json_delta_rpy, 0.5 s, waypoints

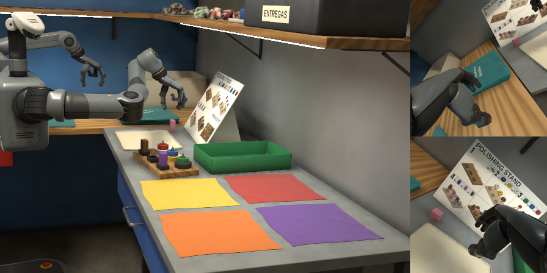R 649 -4 143, -1 0 -100, 99 -16 -1, 42, tips 17 18 124, 26 76 124, 6 76 125, -13 41 66. L 421 398 183, 1 0 -100, -100 -5 -1, 65, tips 17 -6 124, 27 -87 124, 6 -88 124, -13 -40 67. Base. Camera -193 -1966 549, 44 86 -24, 89 -44 5

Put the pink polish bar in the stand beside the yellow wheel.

{"right": {"position": {"x": 49.3, "y": 100.9, "z": -11.5}, "rotation": {"roll": 0.4, "pitch": -0.5, "yaw": -1.7}, "thumb": {"thumb_x": 0.0, "thumb_y": -0.8, "thumb_z": 0.0}, "index": {"index_x": -0.4, "index_y": 0.1, "index_z": 0.0}, "middle": {"middle_x": 0.0, "middle_y": 0.4, "middle_z": 0.0}, "ring": {"ring_x": -0.1, "ring_y": 0.0, "ring_z": 0.1}}, "left": {"position": {"x": -0.3, "y": -0.1, "z": 0.1}, "rotation": {"roll": -0.1, "pitch": 0.0, "yaw": 0.0}, "thumb": {"thumb_x": -0.1, "thumb_y": -0.2, "thumb_z": 0.0}, "index": {"index_x": 0.3, "index_y": -0.1, "index_z": 0.0}, "middle": {"middle_x": 0.0, "middle_y": -0.2, "middle_z": 0.0}, "ring": {"ring_x": -0.1, "ring_y": 0.4, "ring_z": -0.1}}}
